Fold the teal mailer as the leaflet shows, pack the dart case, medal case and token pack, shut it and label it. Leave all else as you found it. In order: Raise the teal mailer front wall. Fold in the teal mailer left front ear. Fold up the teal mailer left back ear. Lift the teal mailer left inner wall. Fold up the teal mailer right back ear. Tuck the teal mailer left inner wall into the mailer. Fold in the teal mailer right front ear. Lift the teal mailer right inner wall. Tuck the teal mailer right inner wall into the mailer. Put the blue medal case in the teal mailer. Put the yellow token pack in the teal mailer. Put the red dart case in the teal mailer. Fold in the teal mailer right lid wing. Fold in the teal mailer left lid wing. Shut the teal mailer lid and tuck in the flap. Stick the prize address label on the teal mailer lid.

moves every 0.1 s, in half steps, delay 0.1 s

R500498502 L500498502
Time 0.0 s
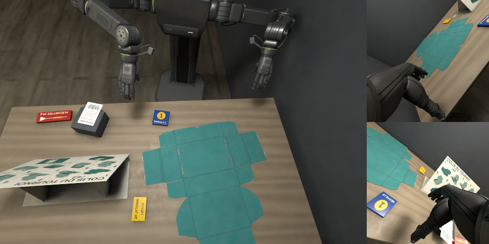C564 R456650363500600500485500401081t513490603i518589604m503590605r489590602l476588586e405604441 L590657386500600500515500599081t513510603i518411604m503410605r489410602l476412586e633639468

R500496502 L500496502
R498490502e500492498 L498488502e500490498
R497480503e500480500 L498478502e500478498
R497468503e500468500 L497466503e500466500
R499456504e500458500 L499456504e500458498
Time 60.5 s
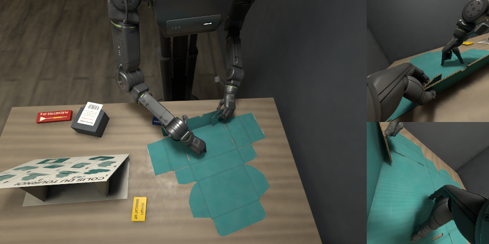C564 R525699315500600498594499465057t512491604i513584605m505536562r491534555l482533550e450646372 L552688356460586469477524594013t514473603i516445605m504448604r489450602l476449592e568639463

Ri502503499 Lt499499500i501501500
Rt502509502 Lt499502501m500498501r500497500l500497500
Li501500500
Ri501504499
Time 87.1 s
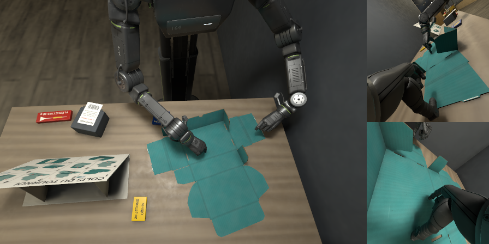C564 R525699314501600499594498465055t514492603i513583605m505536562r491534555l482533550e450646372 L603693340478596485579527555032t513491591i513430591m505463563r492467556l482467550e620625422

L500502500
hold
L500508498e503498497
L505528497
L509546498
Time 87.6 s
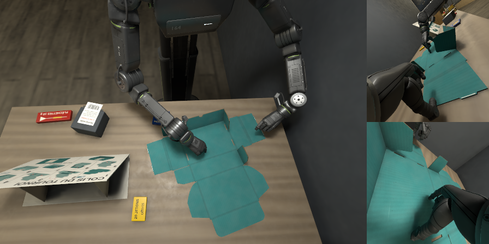C564 R525699314501600499594499465055t514492603i513583605m505536562r491534555l482533550e450646372 L603694340479597485579526555032t513491591i513430591m505463563r492467556l482467550e620625421

L506548499
L502538498
hold
L497510497502500498500
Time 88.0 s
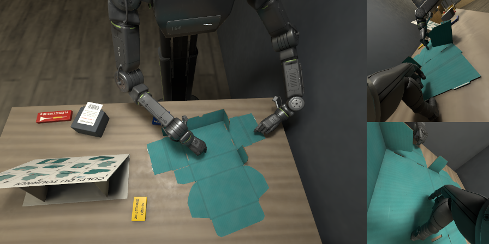C564 R525699314501600499594499465055t514492603i513583605m505536562r491534555l482533550e450646372 L604700340478596485579526555032t513491591i513430591m505463563r492467556l482467550e617628418

L491508496
L485506494
L479506491
L479506491
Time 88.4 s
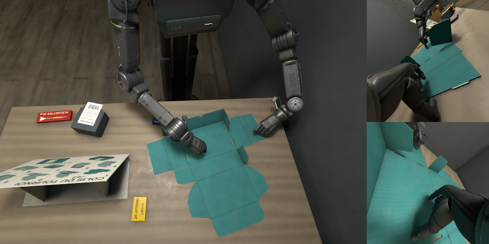C564 R525699314501600498594499465055t513492603i512583605m505536562r491534555l482533550e450646372 L603700340480597486580525555031t512491591i513430591m505463563r492467556l482467550e617628418

L485506494t501501500
L489506495t502500500
Ri503489502
hold
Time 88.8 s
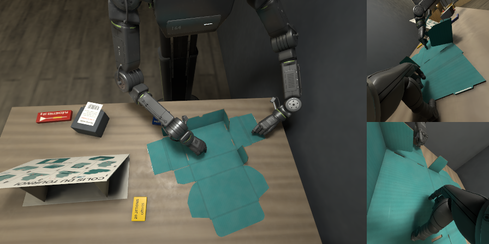C564 R525699314501600498594499465055t513492603i512583605m505536562r491534555l482533550e450646372 L602700340480597486580524555033t511492591i513430591m505463563r492467556l482467550e617628418

L491502496
L491498496t503498499
L491496496
L491492496t504497499
L488488497
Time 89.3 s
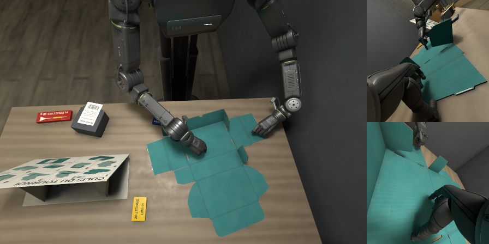C564 R525699314501600498594498465055t513491603i512582605m505536562r491534555l482533550e450646372 L602700339480597486580525555034t512493591i513430591m505463563r492467556l482467550e617628418

L488484497t503496498
L487482495t503495498
L485478494
Ri504489502 L481474494500498502500t503494498
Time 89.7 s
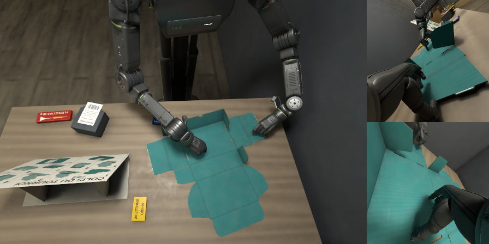C564 R525699314501600498594498465055t513491603i512582606m505536562r491534555l482533550e449646372 L601697339480597486580525555034t512493592i513430591m505463563r492467556l482467550e618626420

L479470493497498503500
L474464490494498509500t503493497
L468460489490500516500
L460458487486500524500
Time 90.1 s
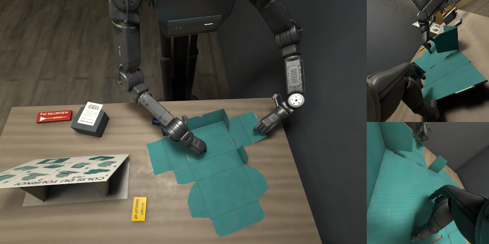C564 R525699314501600498594498465055t513491603i513582606m505536562r491534555l482533550e449646372 L600690339477596483579529555033t513492591i513430591m505463563r492467556l482467550e620625422

L450462484484500527500t503493497
L442468483481500529500t502495498e481520510
L440478482484498527500
L449488482487498520500t501502500
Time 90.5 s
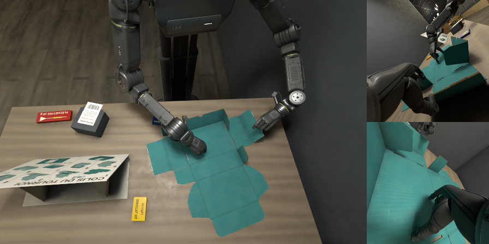C564 R525699314501600498594498465055t513492603i513583606m505536562r491534555l482533550e450646372 L592682336464590474574545551024t514483588i513430591m505463563r492467556l482467550e618626424

Ri503489502 L468496489
L500504498502500500500t501505501
L527508506506500493500t500506501
L546508513511500486500t500508501
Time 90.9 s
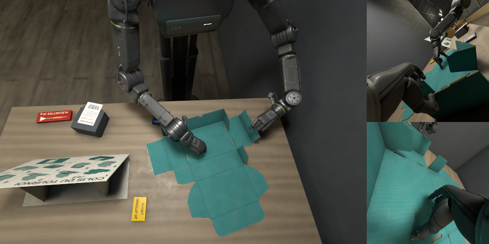C564 R525699314501600499594499465055t514492603i513583606m505536562r491534555l482533550e450646372 L590681336462588473573547551026t514485589i513430591m505463563r492467556l482467550e618627424

L545500517509500486500t500508501
L529474517505500495500t500506500
L512446517499498504500t499502500
Ri502489502 L500432516494498509500t499499500e524462536
